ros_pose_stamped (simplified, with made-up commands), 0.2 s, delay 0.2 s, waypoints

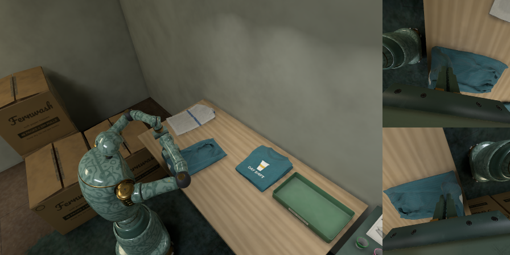R 454 -94 209, 8 -1 -100, -99 13 -8, 4. L 484 122 209, 8 -1 -100, 99 -13 8, 4. Base. Camera 122 -1106 1428, 33 67 -67, 82 -55 -14
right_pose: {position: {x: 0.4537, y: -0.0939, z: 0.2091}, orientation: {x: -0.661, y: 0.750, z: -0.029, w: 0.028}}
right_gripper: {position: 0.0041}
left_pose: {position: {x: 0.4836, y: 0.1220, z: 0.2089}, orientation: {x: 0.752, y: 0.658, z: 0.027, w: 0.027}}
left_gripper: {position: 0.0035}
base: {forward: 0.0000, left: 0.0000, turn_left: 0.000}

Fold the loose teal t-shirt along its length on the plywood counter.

right_pose: {position: {x: 0.4540, y: -0.0936, z: 0.2085}, orientation: {x: -0.661, y: 0.750, z: -0.029, w: 0.028}}
right_gripper: {position: 0.0019}
left_pose: {position: {x: 0.4835, y: 0.1222, z: 0.2087}, orientation: {x: 0.752, y: 0.657, z: 0.031, w: 0.027}}
left_gripper: {position: 0.0034}
base: {forward: 0.0424, left: -0.0050, turn_left: 0.000}
